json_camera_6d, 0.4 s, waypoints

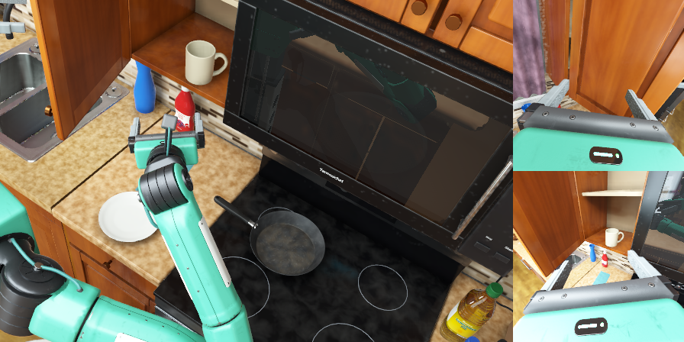R -178 -98 1023, -12 -61 78, 99 -9 9, 110. L -531 -356 1149, 94 -6 33, 26 72 -64, 110. Camera 2303, 14 -65 -74
{"right": {"position": [-0.178, -0.098, 1.023], "rotation": [-0.016, -0.788, -0.615, 0.992, -0.087, 0.086], "gripper": 0.110}, "left": {"position": [-0.531, -0.356, 1.149], "rotation": [0.201, -0.687, -0.699, 0.263, 0.725, -0.637], "gripper": 0.110}}

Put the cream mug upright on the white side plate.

{"right": {"position": [-0.181, -0.178, 1.155], "rotation": [0.200, -0.878, -0.435, 0.966, 0.252, -0.064], "gripper": 0.110}, "left": {"position": [-0.531, -0.357, 1.151], "rotation": [0.200, -0.687, -0.699, 0.262, 0.725, -0.637], "gripper": 0.110}}
